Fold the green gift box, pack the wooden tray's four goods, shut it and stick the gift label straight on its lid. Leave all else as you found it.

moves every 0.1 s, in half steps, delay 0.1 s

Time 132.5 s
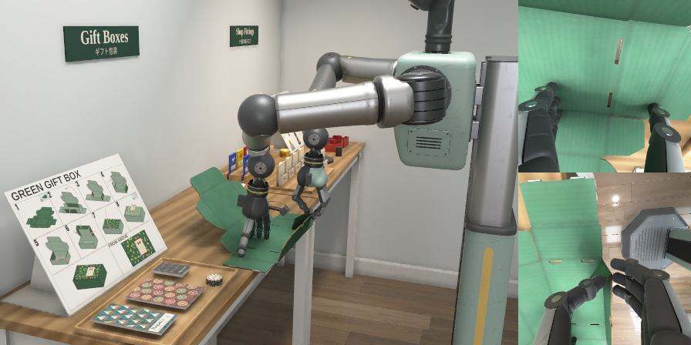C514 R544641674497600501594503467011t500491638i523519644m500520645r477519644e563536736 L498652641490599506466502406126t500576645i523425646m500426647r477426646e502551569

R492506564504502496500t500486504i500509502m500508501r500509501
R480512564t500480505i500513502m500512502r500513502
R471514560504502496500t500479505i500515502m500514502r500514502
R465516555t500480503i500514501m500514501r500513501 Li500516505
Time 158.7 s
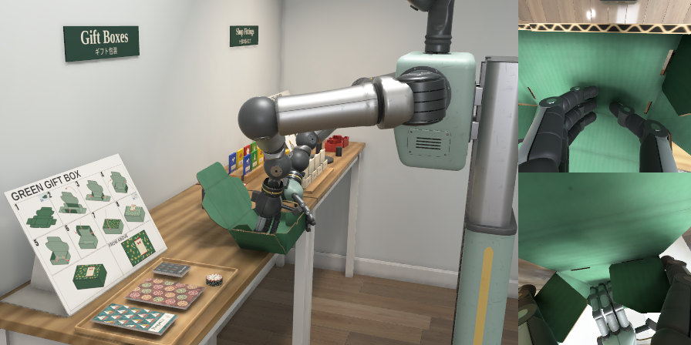C514 R522653678475570433591493459126t500398626i523582641m500603628r477603628e594558757 L506651653483596523461515409017t500516642i523482644m500481646r477481646e502552569

R506494497t500502501i500502499
R506492497t500506504i500502498m500497502r500497502
R506492497i500503498
R506492497502500502500i500499501r500497502
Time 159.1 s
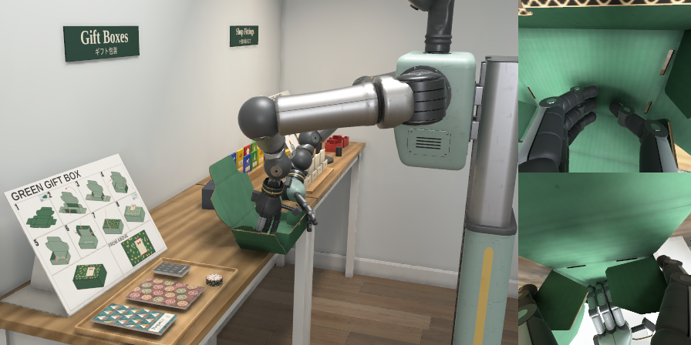C514 R523652678474570434591495460126t500400627i523581642m500601629r477601629e596556757 L506651653483596523461515409017t500516642i523482644m500481646r477481646e502552569

R509494495t500503503
R509494495502500502500t500503503i500497502m500499501r500499501
R508492497t500505504i500496502m500498502r500498502
R506492497t500506504i500496501m500497502r500497502
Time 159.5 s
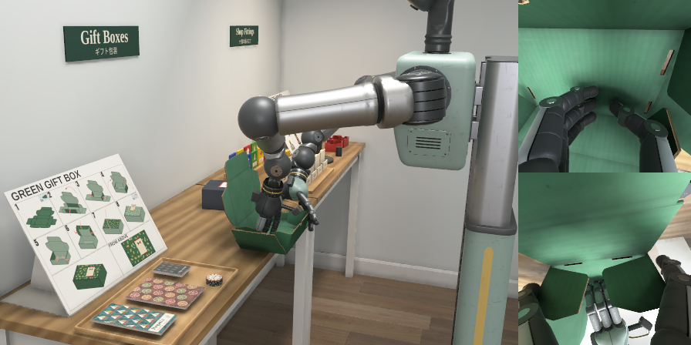C514 R525651678473571435591497459126t500402629i523580643m500599631r477599631e597556758 L506651653483596523461515409017t500516642i523482644m500481646r477481646e502552569

R507494495502500502500t500505504i500496502m500496503r500496503
R507494495t500505503i500497501
R506496497t500507505i500496502m500495503r500495503 Lt500504502
Rt500507505i500495502
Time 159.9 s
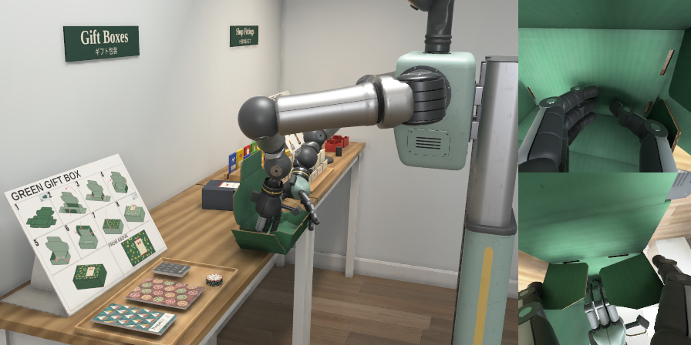C514 R526650678472571435591498459126t500406632i523575645m500596633r477595634e599555759 L506651653483596523461515409017t500516642i523482644m500481646r477481646e502552569

Rt500507505m500496502r500496502
Rt500508505i500495502m500496502r500496502
R502500496500498500500t500508505i500496502m500496502r500496502
R503500494t500510506i500495502m500494503r500494503
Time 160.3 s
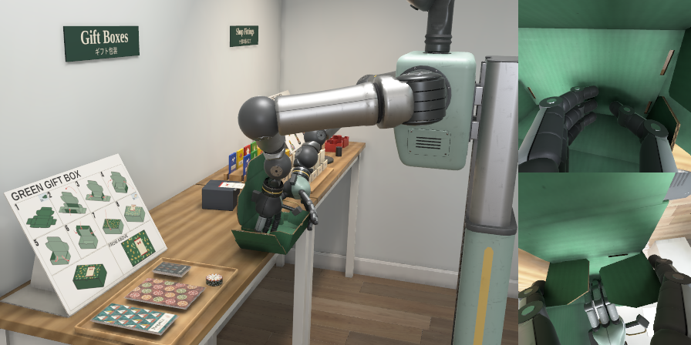C514 R526650678472571435591498459126t500410634i523570647m500592635r477590636e600555759 L506651653483596523461515409017t500516642i523482644m500481646r477481646e502552569

Rt500510506i500495502m500494503
Rt500510506i500494502r500495502
Rt500511506i500492503r500496502 Lt500503502
Rt500511506i500492503r500496502
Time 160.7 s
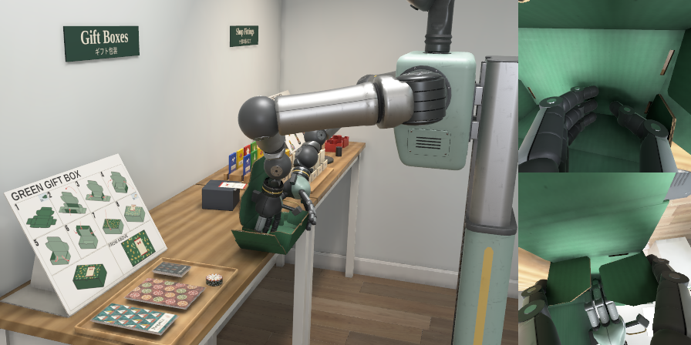C514 R526649678471571435591499458126t500412636i523568649m500587638r477585639e600555759 L506651653483596523461515409017t500516642i523482644m500481646r477481646e502552569

Rt500511506i500491503m500498501
Rm500495503r500497501
Rt500512506i500490502m500494503
Ri500489502m500494503r500497501
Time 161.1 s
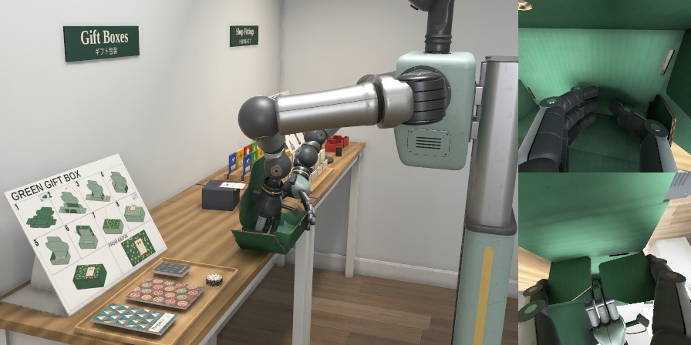C514 R526649678471571435591498458126t500413637i523566649m500584639r477581641e600555759 L506651653483596523461515409017t500516642i523482644m500481646r477481646e502552569

Rt500513506i500489502r500498501
Rt500513507i500489503m500497502r500497502
Rt500517508i500486502m500494503r500494503
Rt500518509i500483502m500493504r500494504
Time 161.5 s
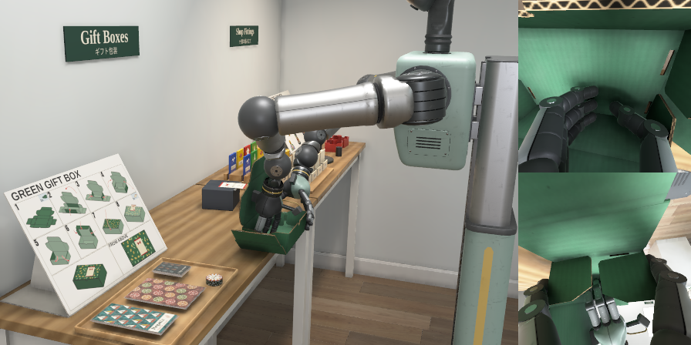C514 R526649678471571435591499458126t500414637i523565649m500579642r477578642e600555759 L506651653483596523461515409017t500516642i523482644m500481646r477481646e502552569

Rt500521510i500479501m500490505r500491505
Rt500521510i500479501m500492504r500492504
Ri500479501m500494503r500493503
Rt500524511i500477501m500493503r500493503
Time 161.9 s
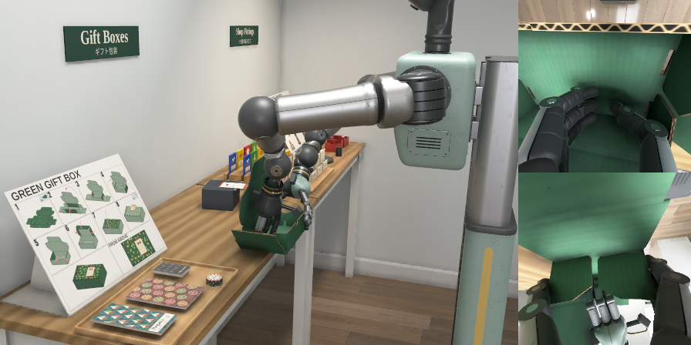C514 R526649678470570436590499457126t500414638i523563649m500569647r477569647e600555759 L506651653483596523461515409017t500516642i523482644m500481646r477481646e502552569

Rm500495502
R503502494500496498500t500522510i500479501m500498501r500498501 L507508493
R500500498500498500500t500519509i500484501m500503499r500502499 L509486493
R498500500t500517508i500486501m500504499r500503499 L511454489500498500500t500504501i500498501e495468491
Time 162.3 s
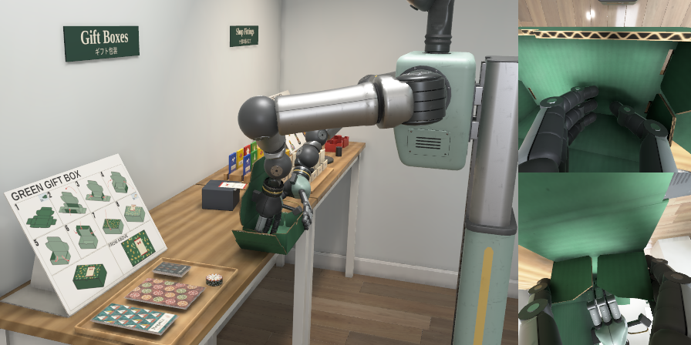C514 R525649678469570436590499457126t500414639i523563648m500567648r477568648e601555759 L506651652484596522461515409018t500517643i523482645m500481646r477481646e502552569

Rt500515507i500486501 L513416485504496502500t500504501i500497501m500498501r500498501e496450482
Rt500513506m500500501r500499500 L514400477504496502500t500506501i500496501m500496501r500496501e497444470
Rt500512506i500486502m500498501r500498501 L510400475504496502500e499442468
Rt500511505m500497501 L498402478504496502500e503438466
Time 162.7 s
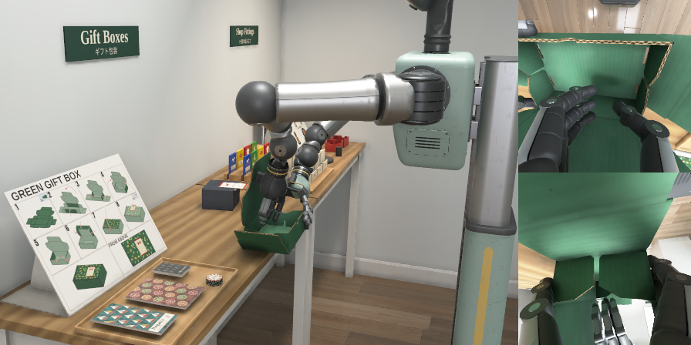C514 R525649678470570435590500457126t500416640i523566646m500572647r477570647e601555759 L508633649482595524463516408025t500522645i523479647m500479647r477479647e501543565

Ri500487502r500499501e496500500 L484408480502496500500
L459430490502496500500
Rm500499500 L433468506
Ri500488502 L427500511
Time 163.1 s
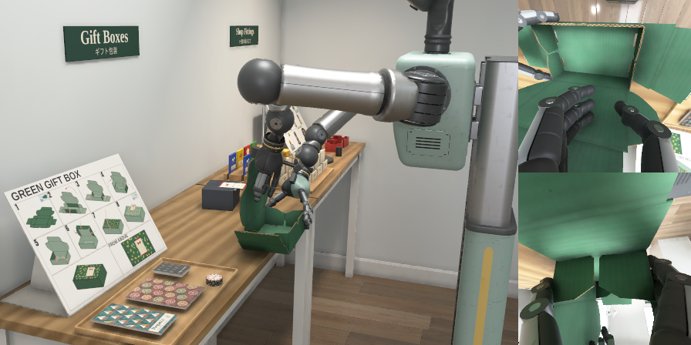C514 R525649678470570435590500457126t500416640i523566646m500570647r477571647e600555759 L502616646480595526466518408029t500524645i523477647m500478647r477477647e502531558

L436508514r500500499
L457508508r500501499
L482504502
Rt500511506i500488502 L512496483
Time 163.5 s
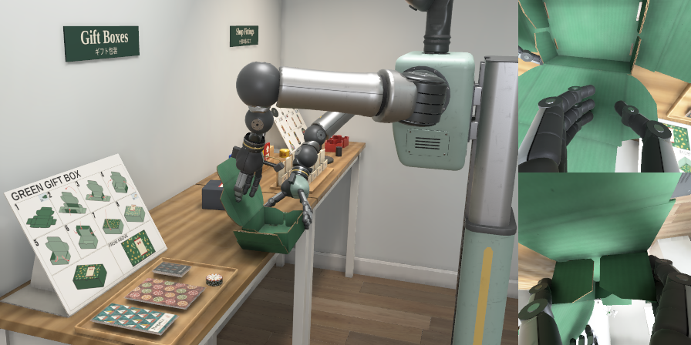C514 R525649678470570435590499457126t500414639i523567646m500571647r477572647e600555759 L491618649481595526466518408029t500524645i523477647m500478647r477476647e502532558

Rm500499501 L542488460r500502500
L544486430502500496500t500504500i500496500m500496500r500498500
L529490406503502492500t500508500i500493500m500492500r500494500
Rt500512505i500486502m500495501r500496501 L514496393505502488500t500510500i500490500m500490500r500489500
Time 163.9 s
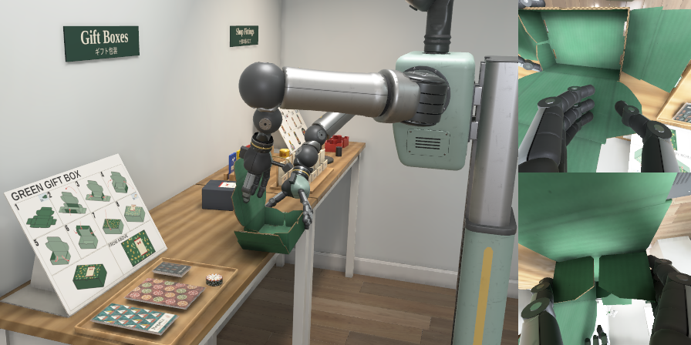C514 R525649679470570435590499457126t500416640i523566646m500571647r477571647e600555759 L497616638482595527465519408032t500526645i523476647m500476647r477475647e503532550

Rt500513506m500494502r500495502 L508502390505502486500r500492500e547510380
Rt500516507i500482502m500491503r500492503 L504508392505502486500e554512386
Rm500495503 L502514394505502486500r500499500e562516389
Rt500515507i500484502m500497502r500494502 L499530398507502487500e565520405
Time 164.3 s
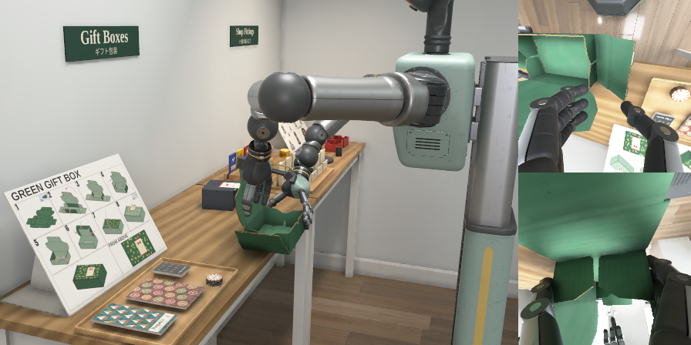C514 R525649678470570435590500457126t500416640i523565646m500568648r477569648e601555759 L498616615491595531466526410049t500534645i523467647m500467647r477467647e513534524

Ri500485502m500498501r500496501 L496548405505502486500e557526425
Rt500515507i500486502m500496501 L494568427505502486500
L496588457505502488500
L502568496505502492500
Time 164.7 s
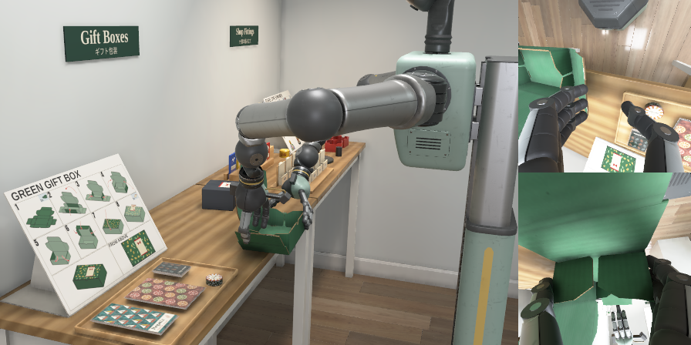C514 R525649678470570436590500457126t500415640i523564646m500569648r477569648e600555759 L497629597501594535468533411050t500534645i523467647m500467647r477467647e526540507

L511526529505500494500
L518494550504500498500
L521488556504500498500
L523490556504500498500
